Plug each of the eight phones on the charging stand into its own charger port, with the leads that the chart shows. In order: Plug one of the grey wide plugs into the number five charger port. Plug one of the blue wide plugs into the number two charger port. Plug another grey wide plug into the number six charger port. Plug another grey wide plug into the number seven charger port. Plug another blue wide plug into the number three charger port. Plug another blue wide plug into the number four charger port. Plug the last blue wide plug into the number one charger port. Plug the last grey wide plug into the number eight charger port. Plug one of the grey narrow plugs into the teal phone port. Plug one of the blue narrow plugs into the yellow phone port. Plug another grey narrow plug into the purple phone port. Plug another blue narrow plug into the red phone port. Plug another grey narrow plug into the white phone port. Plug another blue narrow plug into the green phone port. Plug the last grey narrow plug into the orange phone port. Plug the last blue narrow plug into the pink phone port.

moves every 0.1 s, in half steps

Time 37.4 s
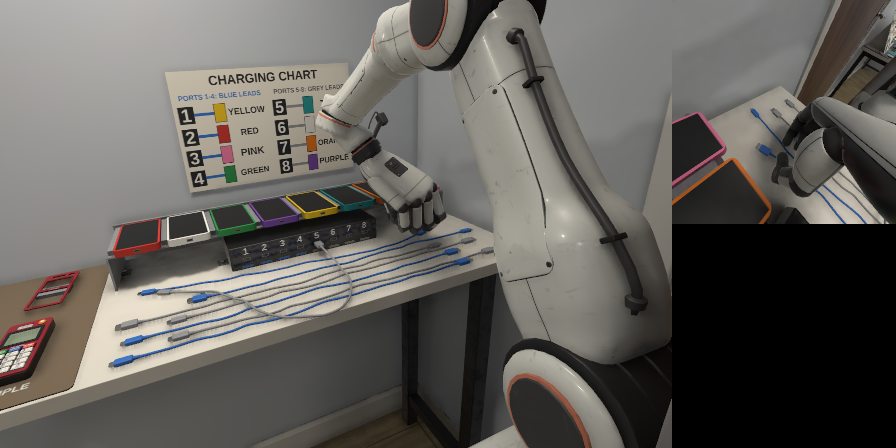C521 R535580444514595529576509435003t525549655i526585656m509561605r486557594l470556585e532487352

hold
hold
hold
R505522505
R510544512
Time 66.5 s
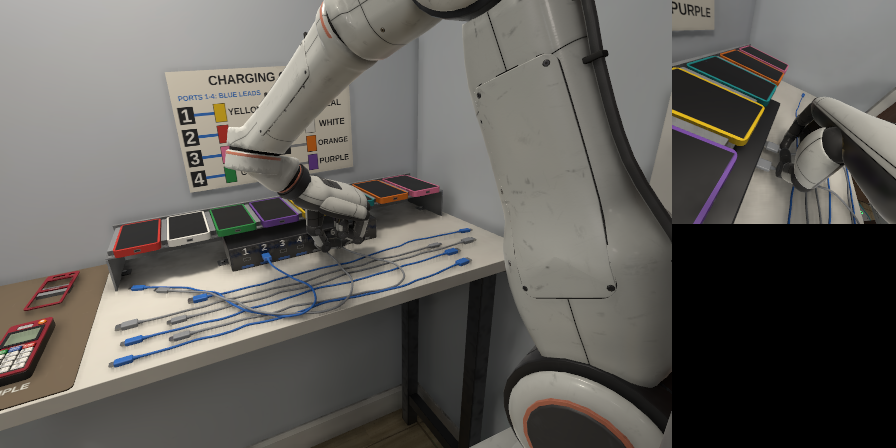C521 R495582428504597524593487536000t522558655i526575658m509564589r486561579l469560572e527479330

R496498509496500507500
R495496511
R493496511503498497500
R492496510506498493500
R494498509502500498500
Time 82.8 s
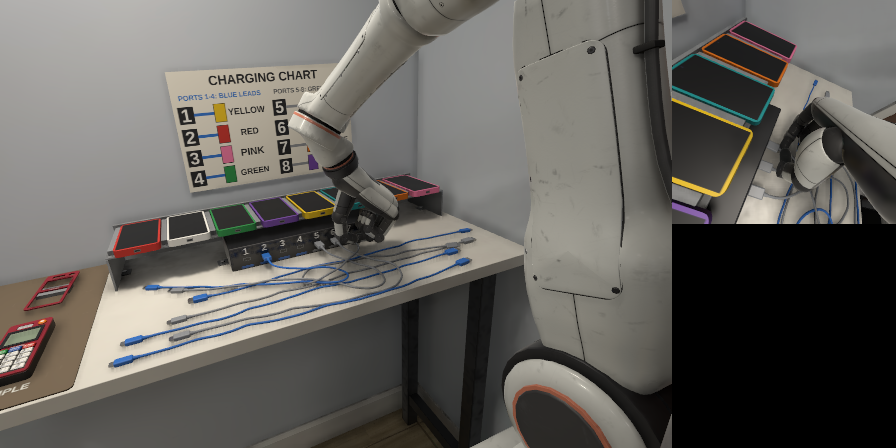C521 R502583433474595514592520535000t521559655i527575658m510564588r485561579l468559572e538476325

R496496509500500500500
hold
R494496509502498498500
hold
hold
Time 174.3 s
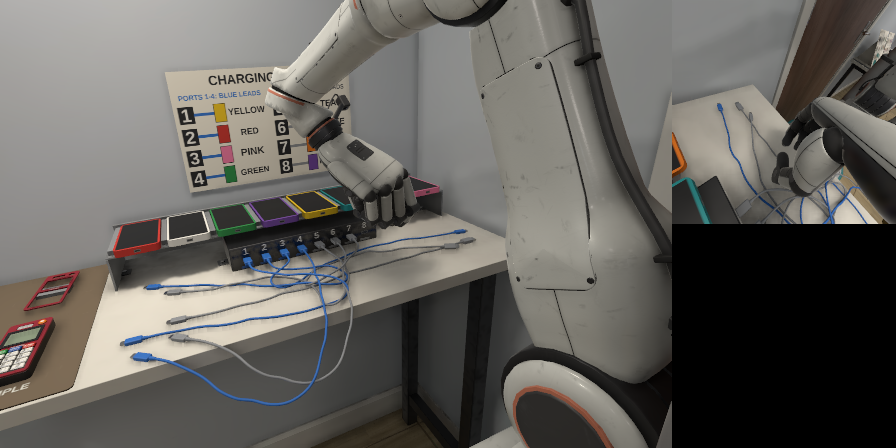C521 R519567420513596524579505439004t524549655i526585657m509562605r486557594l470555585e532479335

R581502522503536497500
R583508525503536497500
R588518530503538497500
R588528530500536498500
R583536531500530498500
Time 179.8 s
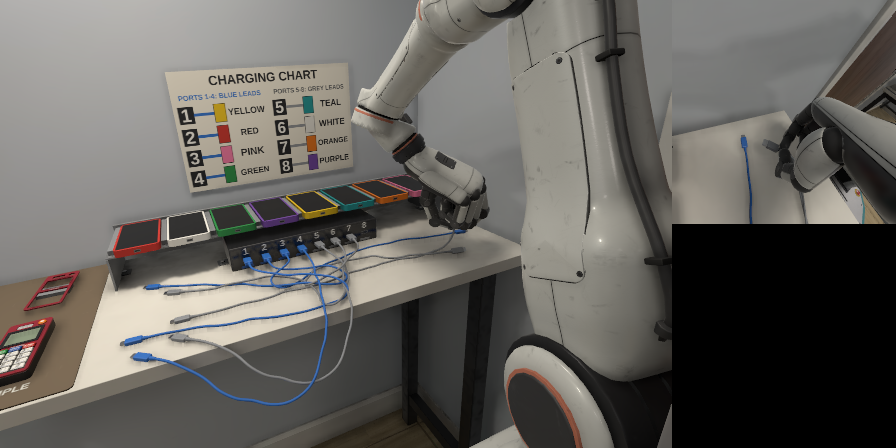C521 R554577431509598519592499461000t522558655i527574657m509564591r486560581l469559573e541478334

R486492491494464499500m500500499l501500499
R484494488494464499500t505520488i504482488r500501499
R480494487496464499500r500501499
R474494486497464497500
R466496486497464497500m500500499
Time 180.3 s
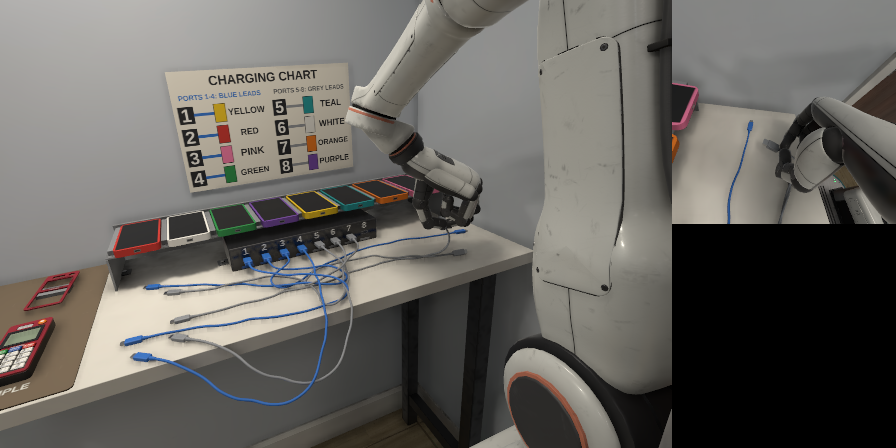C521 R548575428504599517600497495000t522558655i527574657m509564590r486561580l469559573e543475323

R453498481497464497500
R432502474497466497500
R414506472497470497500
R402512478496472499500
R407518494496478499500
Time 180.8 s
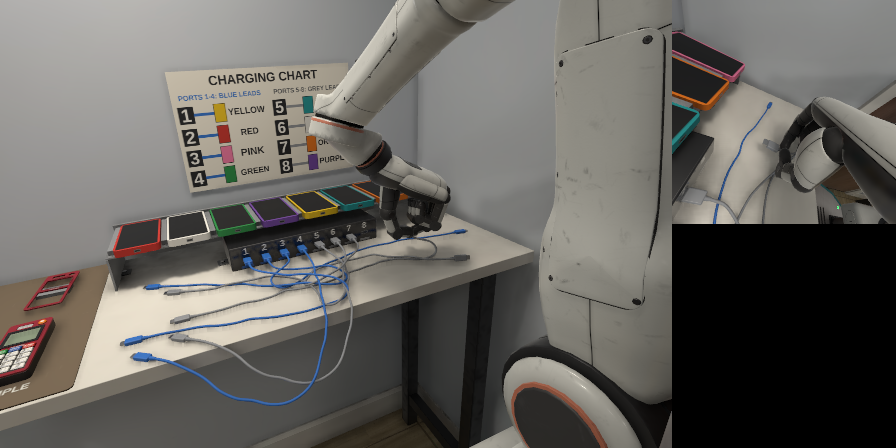C521 R528577422503599514596494526000t522558655i527574657m509564589r486561580l469559573e543474317

R425524522498486502500
R444526541500492502500
R465520545
R481512539
R492504527
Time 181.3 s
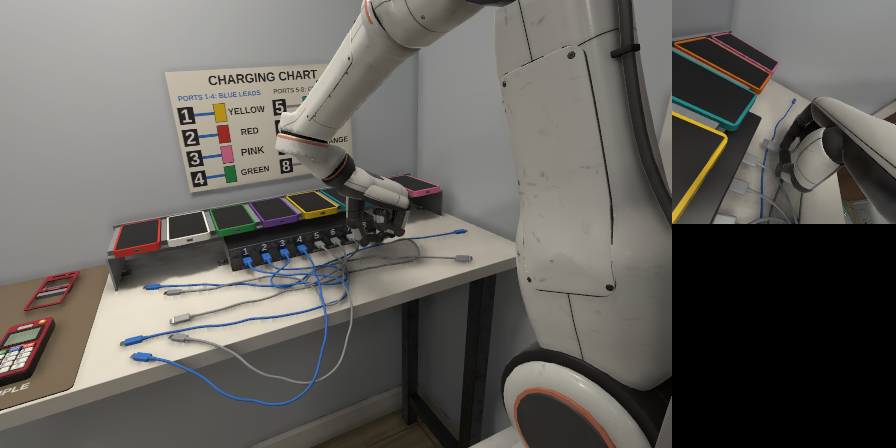C521 R514582431503599513594493533000t522558655i527574657m509564589r486561580l469559573e534477329

R496500518
Rt505519489i504483489
Rt504515492i503486492m500501499r500501499l500500499
Rt504511494i502491495r500501498l500501498
Rt504510495l500500499
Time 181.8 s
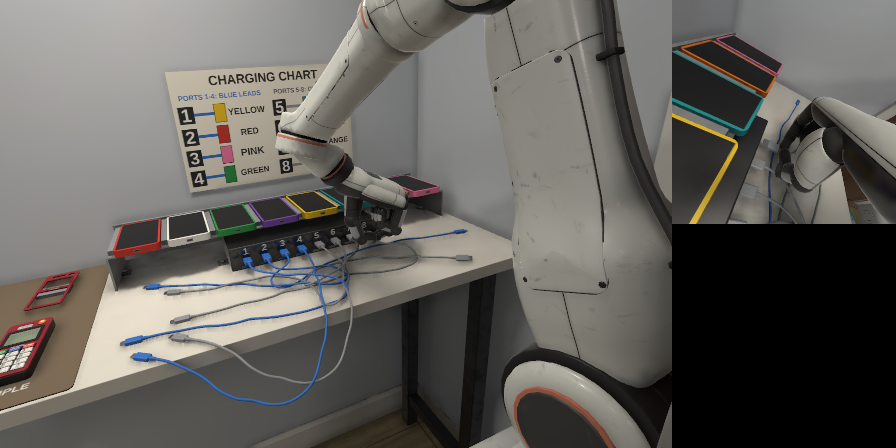C521 R514583434502599513594494533000t522557655i527574657m509565588r486561579l469560572e534478330

Rr499500500
Rt503510495m500499501
Rl501500501
hold
hold
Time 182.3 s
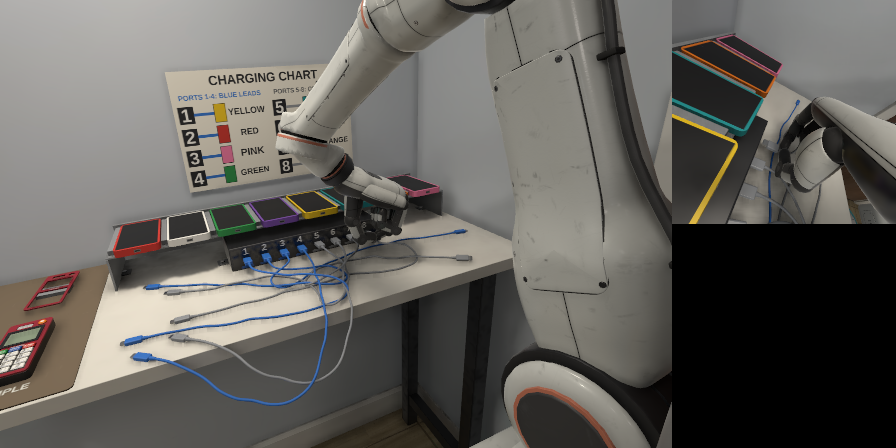C521 R514583434502599514594494533000t523557655i527574657m509564589r485561579l468560572e534478330

hold
hold
hold
hold
R500498500498500500500
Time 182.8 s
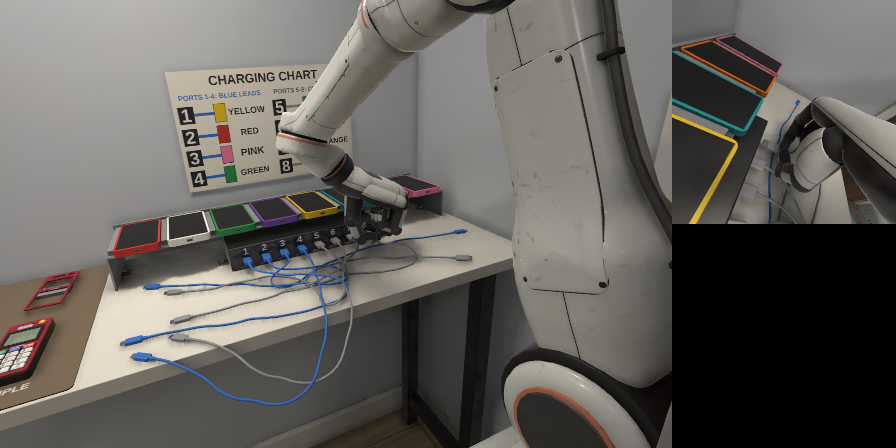C521 R514583434502599514594494533000t523557655i527574657m509564589r485561579l468560572e534478330

R497500503496500489500
R494500507494502480500
Rt503511494i501490494
R500500502499500496500t504513493i502488493
Ri502489494
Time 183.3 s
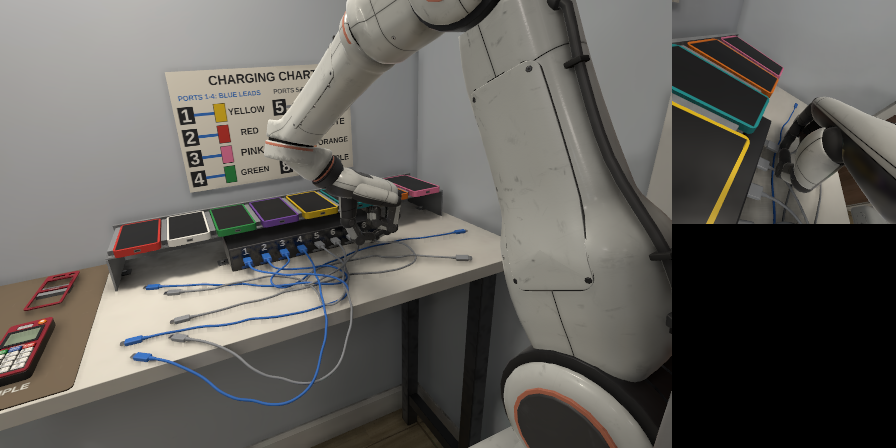C521 R513583435511599510593486533000t522557655i527574657m509564589r485561579l468560572e530480335

R502498498500500500500t504510495i502491495
R502498498
hold
hold
hold
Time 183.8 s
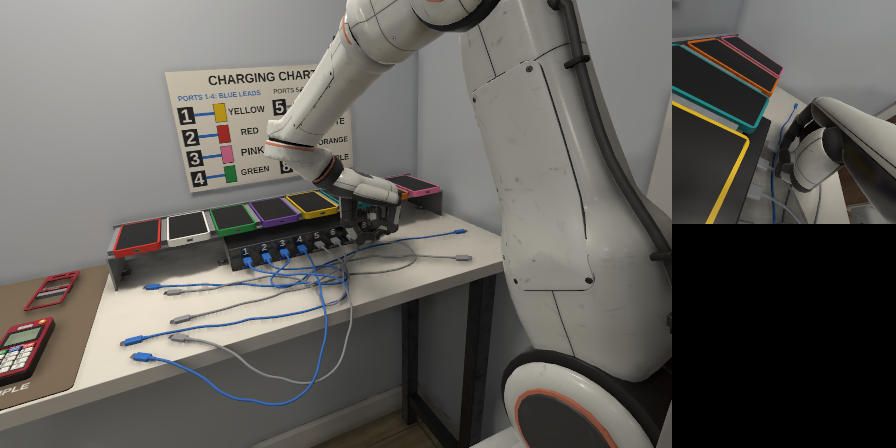C521 R513583434511599510593486533000t523557655i527574657m509564589r485561579l468560572e530480335

R502500500
R502500502498502500500
hold
R500498502
R499498504
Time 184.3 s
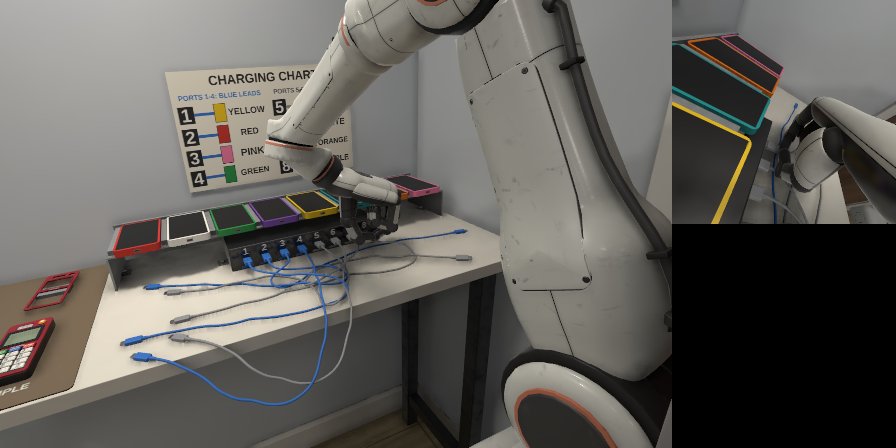C521 R513583435512599509594486532000t523557655i527574657m509564589r485561579l468560572e529480336

R499500504
R499500506t503511494i501490494
R499498506t504513493i502488493
Rt504515492i503487492
R499498504t504517491i503485491
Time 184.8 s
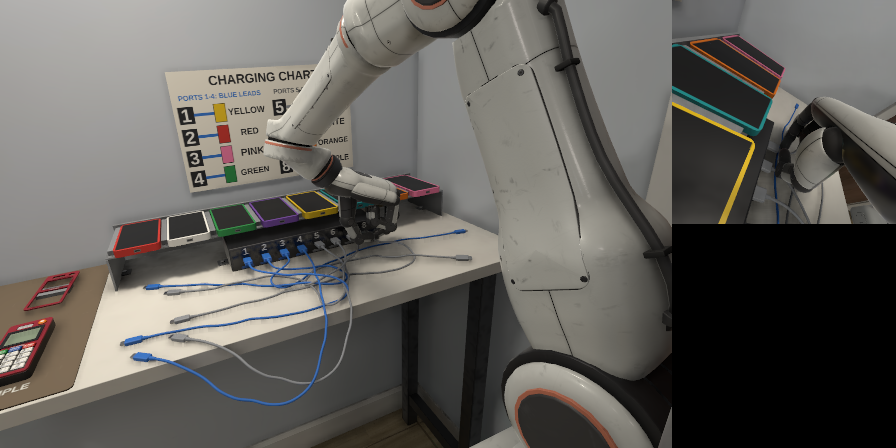C521 R513583436512599509594486532000t522557655i527574657m509564589r485561579l468560572e529481337

Rt505519489i504483489
Rt505521488i504481488
hold
hold
R499498506499500506500
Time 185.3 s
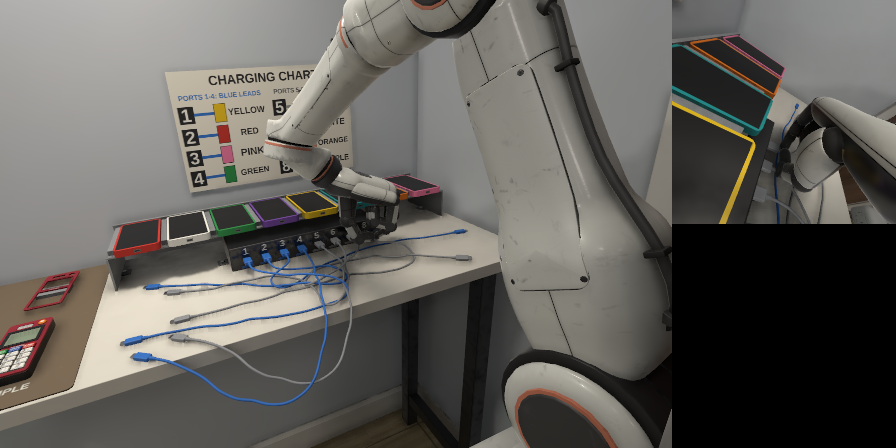C521 R513583436512599509594486532000t522558656i526574657m509564589r485561579l468560572e529481337

R498496510496500509500
R495496511500500502500
R492496510506498491500
R492496510503498495500
R493496513499500504500
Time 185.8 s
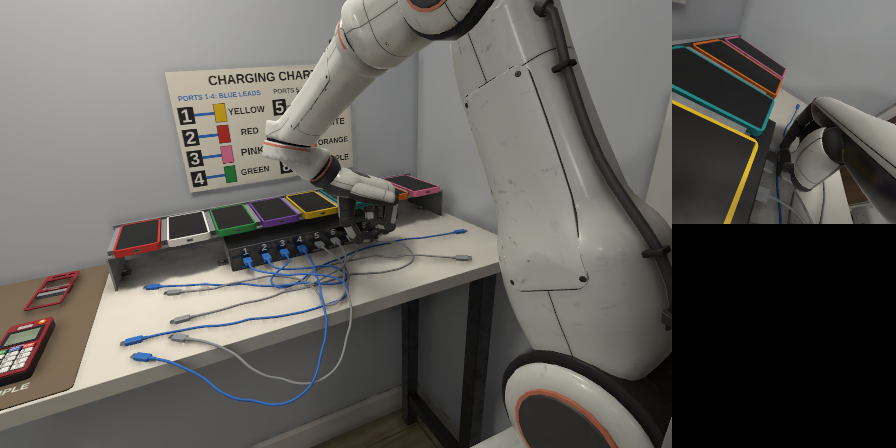C521 R512583437511599509594486532000t522558656i526575658m509564589r485561579l468560572e528481337

R495496515
R496498509500500498500
hold
hold
R496498509
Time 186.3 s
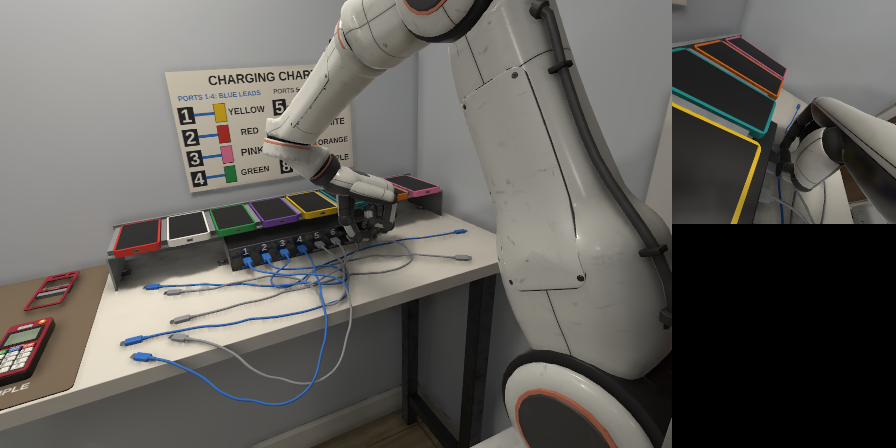C521 R512583437511599509594487532000t522558656i526574658m509564589r485561579l468560572e528481338

hold
hold
hold
hold
R499498504
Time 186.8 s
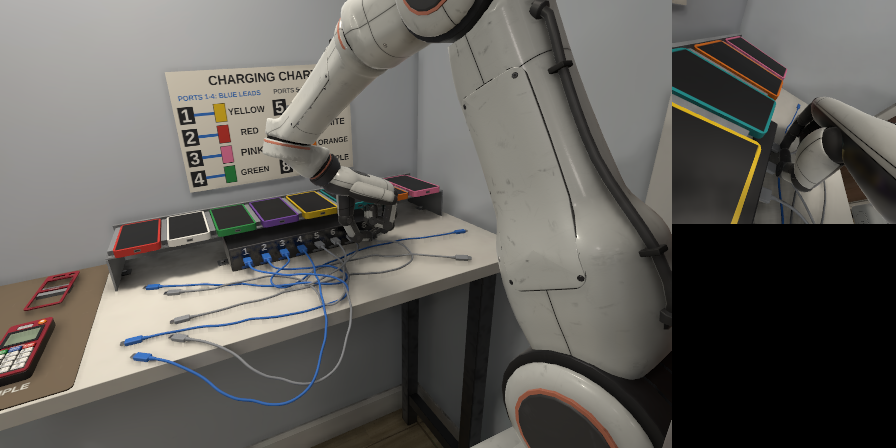C521 R512583437511599509594487532000t522558656i526574658m509564589r485561579l468560572e528481338

R502498498t504511492i502489492m500498504r501498503l501499502
R503498497t503498498i500502497m500498510r500498505l501498506
R503496497t502491500i499510499m500497512r500497512l501497511
R503486495t503490500i499511500m499500511r500498510l501497509
R504470491t501491500
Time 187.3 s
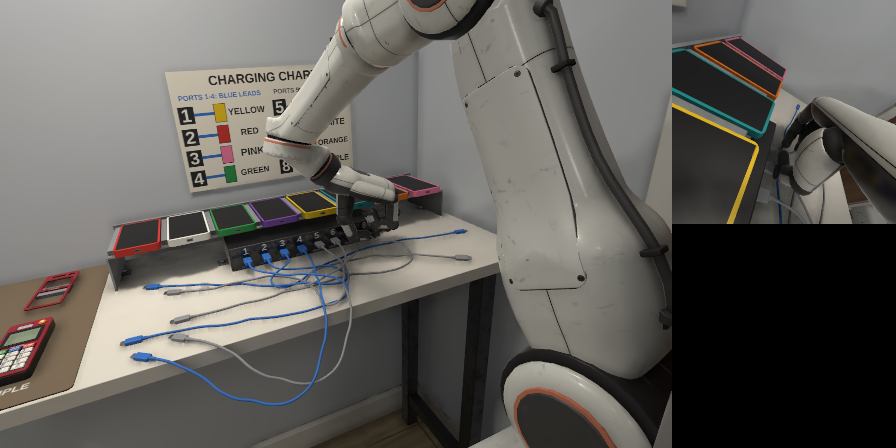C521 R512582437511599509594487532000t524551655i526583656m509561602r486558591l469556582e529481337

R508452481t500497500i499502501r500500503l501500502
R509440471500498500500t500501500m500501502
R483442459502486502500i500499500
R451456452505476505500m500500501
R429476451505470507500
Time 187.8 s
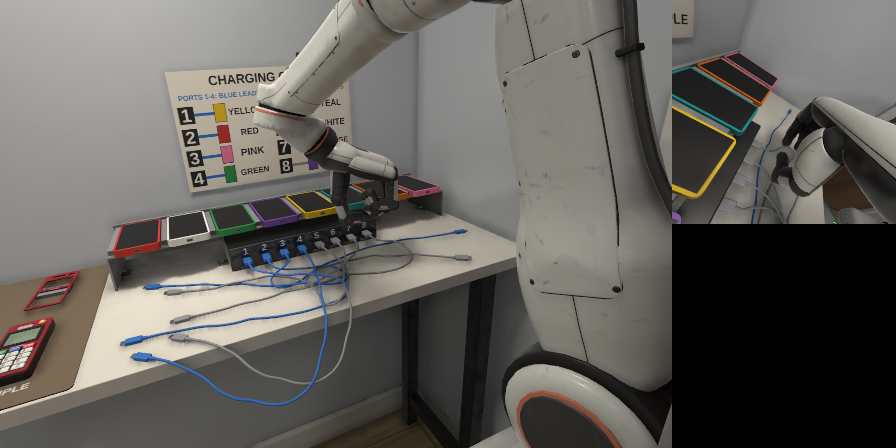C521 R508569429508599512591488541003t525549655i525585657m509562605r486558593l470556584e535476325

R415490456504466509500
R414498462502464509500
R416500465502464511500
R414498464501464513500
R414498462501466513500
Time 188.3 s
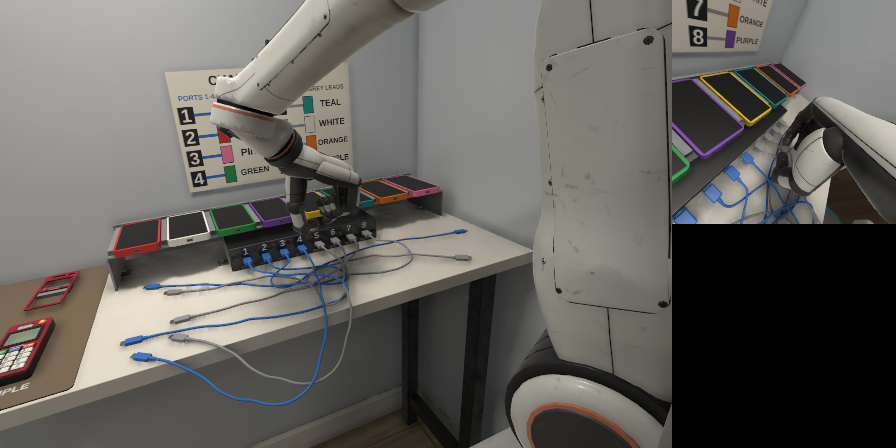C521 R484568419496599516573492567003t525549655i525585657m509562605r486558593l470556584e538474316

R412498462501464513500
R414498464501464513500
R417498467499464512500
R415498467499464512500
R413500466499464512500
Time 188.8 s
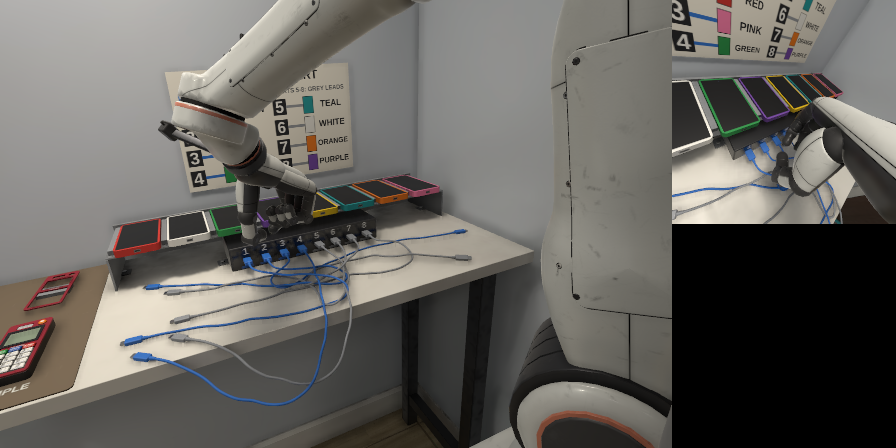C521 R459567409483598513548497588003t525549655i525585657m509562605r486558593l470556584e540474313

R413506466497464512500
R413516466497466512500
R413526466497468512500
R419536469497472512500
R434542475498480510500
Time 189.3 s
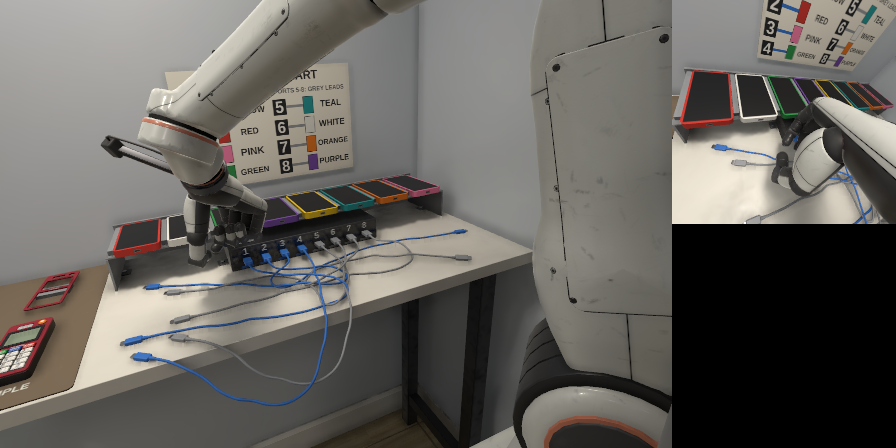C521 R435573399472596504520502598003t525549655i525585657m509562605r486558593l470556584e535475315

R451538481498486508500
R468528489499490506500
R485514495
R496504499500498502500
hold
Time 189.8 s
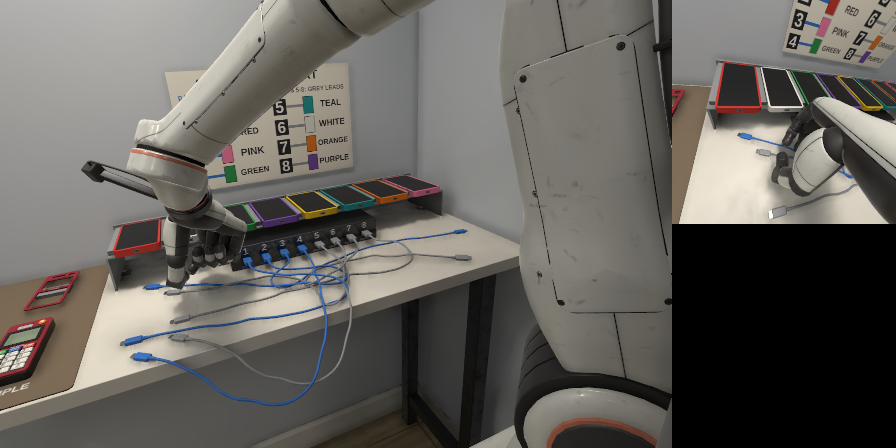C521 R427580396469595501512503599003t525549655i525585657m509562605r486558593l470556584e530476317

R504498501
hold
hold
hold
R504498501
hold
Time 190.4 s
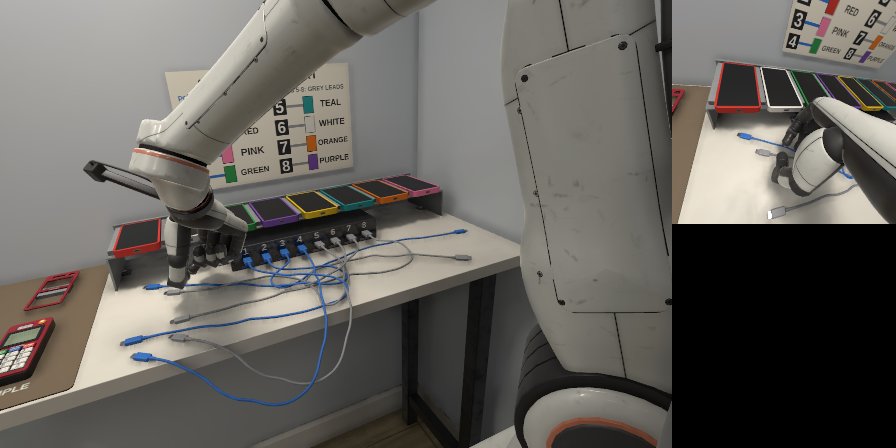C521 R427580396469595501512503599003t525549655i525585657m509562605r486558593l470556584e530476317

hold
hold
R494518501500498500500
R487536501
R490536500
R495522497
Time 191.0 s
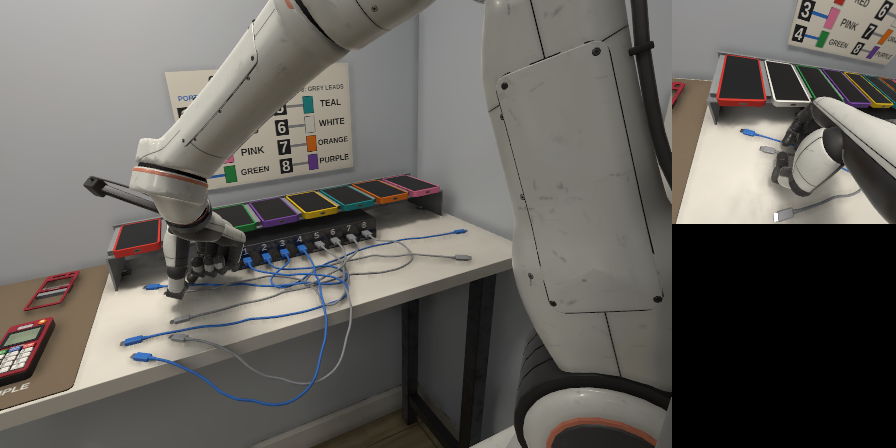C521 R425586396469595500511503599003t525549655i525585657m509562605r486558593l470556584e527477319

R500510490
R502502484
R503502486
R503510495
hold
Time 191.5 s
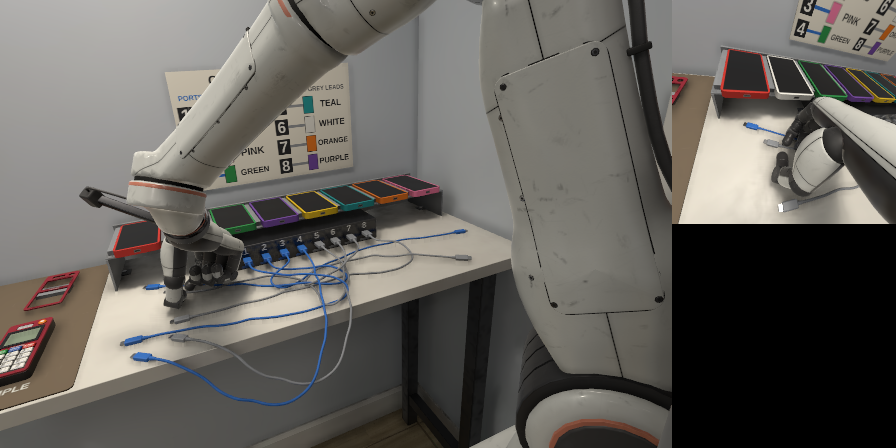C521 R425588394469595501511503599003t525549654i526585656m509561605r486558593l470556584e526477318

hold
Rt499501500i500498500
Rt499504500i500496500
Ri500496501
Ri500496501
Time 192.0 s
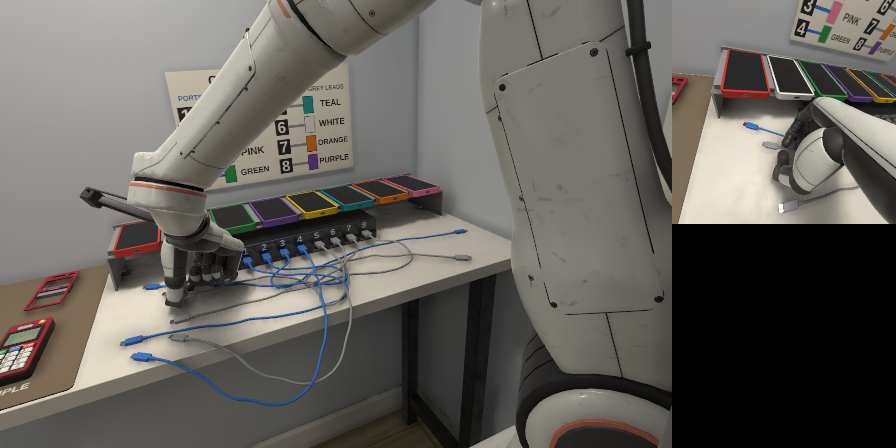C521 R425588394469595501511503599000t524553654i526581656m509561605r486558593l470556584e526477318

Rt500503501i500496501
Ri500496500
Rt500503500i501495500
Rt500503500i501495500
Rt499503500i500496500
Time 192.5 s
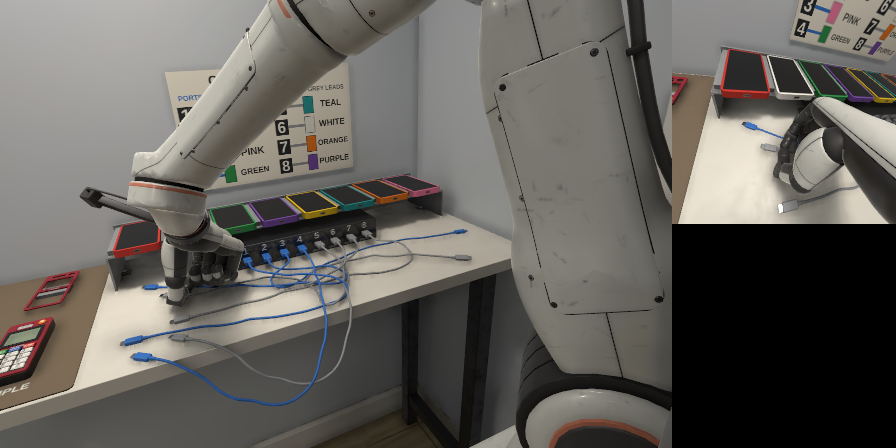C521 R425588394469595501511503599000t525556654i527575657m509561605r486558593l470556584e526477318

Rt499498501i500496500
Ri501495499
Rt500502499i500497498
Rt500504499i500497498m500500498r500500498l500500498
R502498498m500500497r500500497
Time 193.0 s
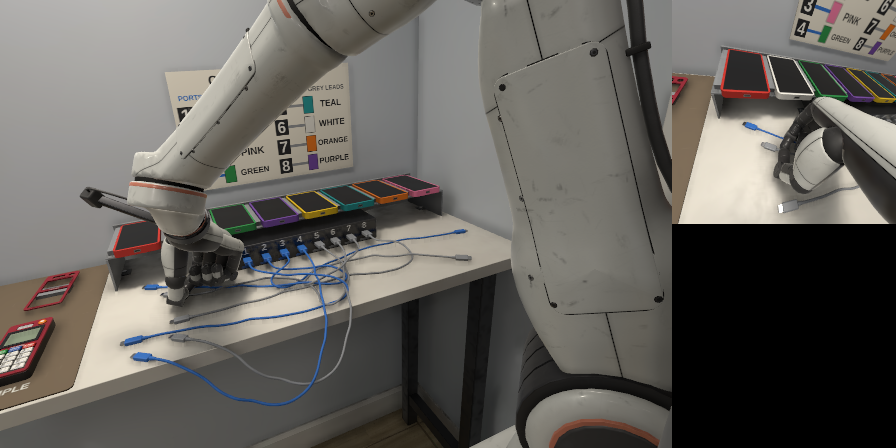C521 R425588394469595500511503599000t525556654i527574656m509561605r486558593l470556584e526477318

R504490499t501504499m500500496r500500497l500500497
R502484498t501505498i501496498m500500496r500500497l501500497
R502478500i501495497m500500496r500501497l501501497
R502472500t501506497m500500496r500501496l501501497
R502468500t501507497i501494496m500500496r500501496l500501497
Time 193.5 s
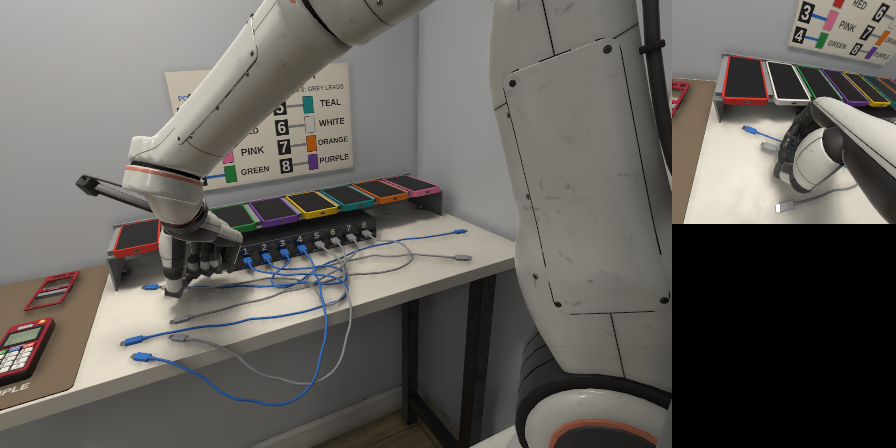C521 R425583394469595500511503599000t524557654i527574657m509562598r486558587l470557579e528476318

R502478500i501493496m500500496r500501496l500501497
Rt501508497m500500496r500501496l500501497
Rt501508496i502492495m500501496r500501497l500501497
Rt501509496i502491495m500501496r499501497l500501497
R502500498m500501497r499501497
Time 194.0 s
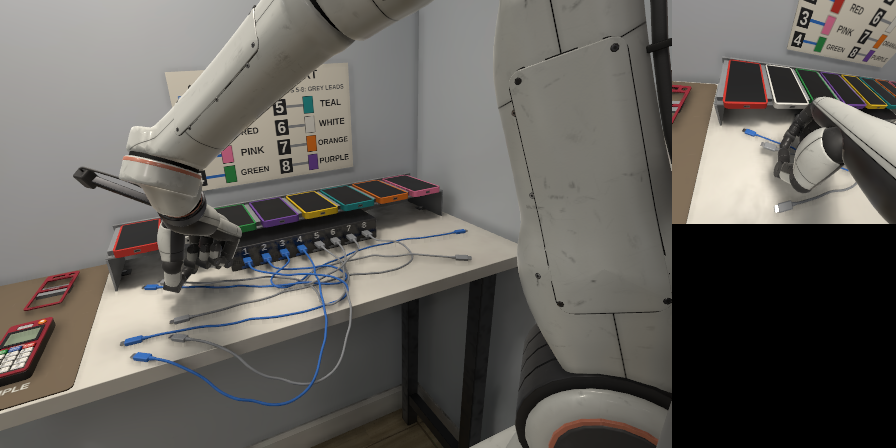C521 R425581394469595500511503599000t525557655i527574657m509563591r486560581l469559574e529476317

R505512495498498502500m500501498r500502498
R508524494496498501500
R507530495t501510495i502490494m500501499r500501499l500500499
R503526497t501509496i501491495
R502516498t500504497i500496496m500499503r500499502l501499502
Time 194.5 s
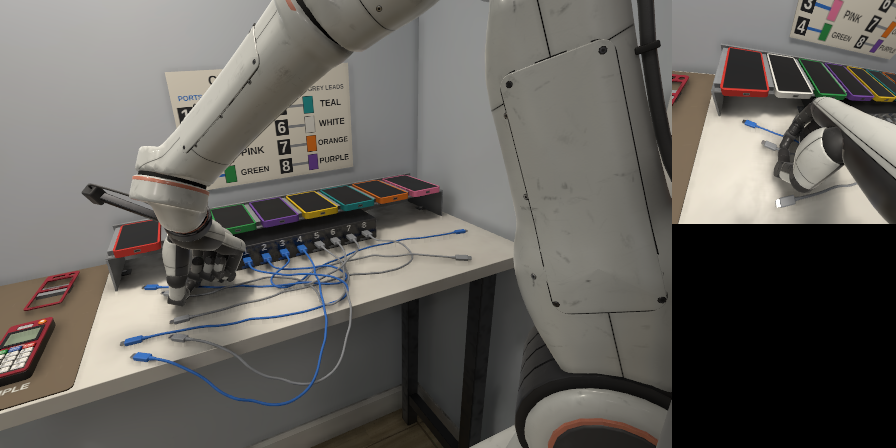C521 R425588393469595498510505599000t524557655i527574657m509564589r486561580l468559572e528476318

Rt500497499i499504498m500497510r500497509l501499505
Rt500492500i499510499m500498508r500498507l502496508
Rt500491501i499511501m499500511r500498510l501498509
Rt500492501i499509501r500499507
Rt500494501i499506501m500499505r500499504l500500503
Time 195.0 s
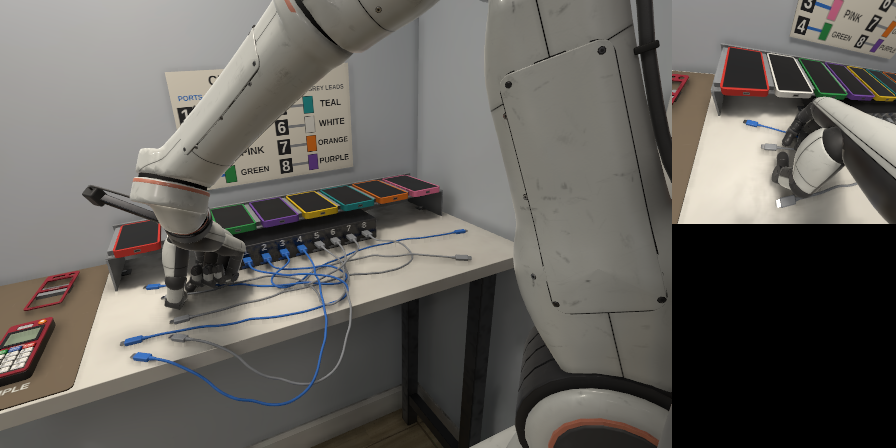C521 R425588393469595498510505599004t525548654i526585656m509562604r486557593l470556584e527476318

Rm500500502r500500502l500500501
hold
R498500500i499502502
R494500499t500504499i499500500r500500499
R496504499t500508498i500496499m500500497r500500496l501500498
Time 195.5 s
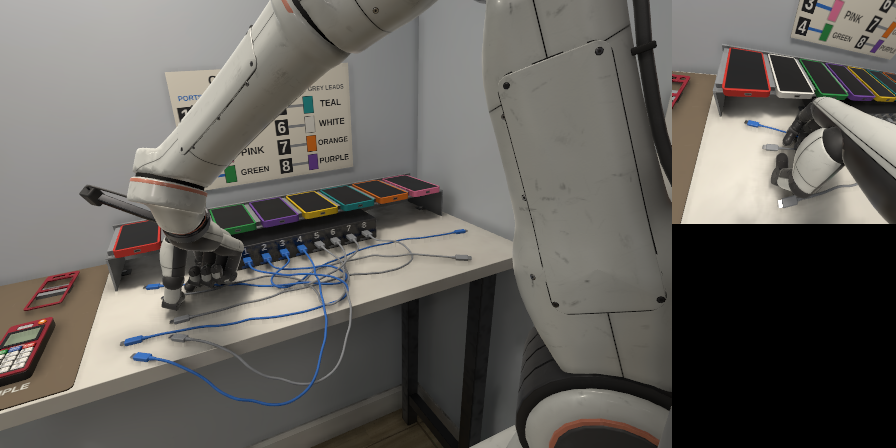C521 R425588393469595498510505599005t525548654i525587656m509562605r486557593l469556584e527477318

R500506500t501511496i502492496m500499495r500500496l501501496
Rt501510496i502491496m500500495r500500496
Rt501506498i501495498m500500495r500500496l501501496
Rt499492503i498505504m500500503r500500503l500499504
Rt499491504i499503505m500501507r500500505
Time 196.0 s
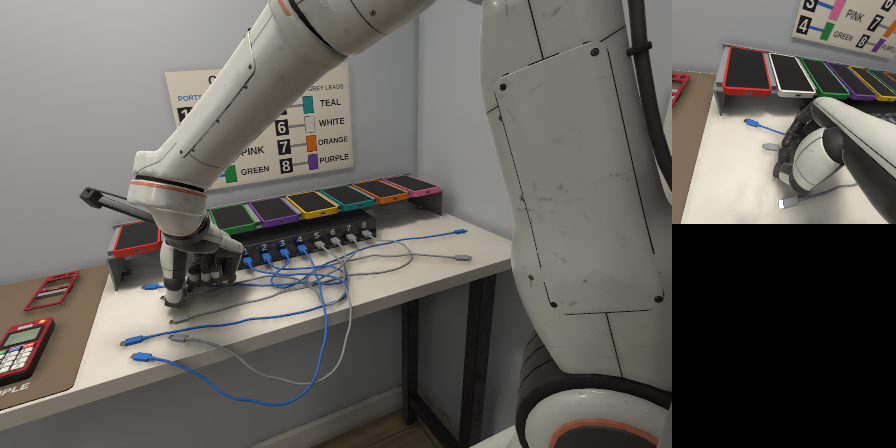C521 R424588393469595498510505599000t525556652i527580653m509561599r486557589l470556580e526477318

Rt499493503i499500503
Ri500498502
Ri500496501
hold
Ri500496500
